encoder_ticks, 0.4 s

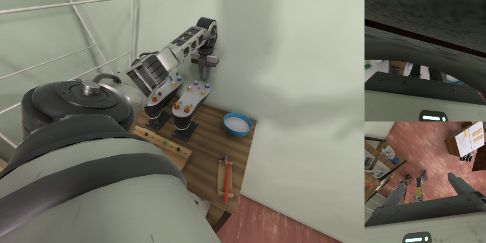R joints -27 136 23 117 -57 64 -141, 379 -270 263, 0 0 -100, 0 -100 0, 110. L joints 61 54 -30 52 -130 94 -164, 523 571 190, 18 11 -98, 53 -85 0, 20. Torso joints 469. Base. Head 58 44. Camera 84 70 526, 38 61 -69, 85 -53 0
1742,3592,2312,3381,1401,2773,449,110,2745,2658,1703,2639,572,3114,178,20,469,0,0,2048,2706,2549

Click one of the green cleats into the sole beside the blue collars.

1741,3592,2312,3381,1401,2772,449,110,2738,2658,1703,2637,574,3107,178,20,469,0,0,2048,2707,2549
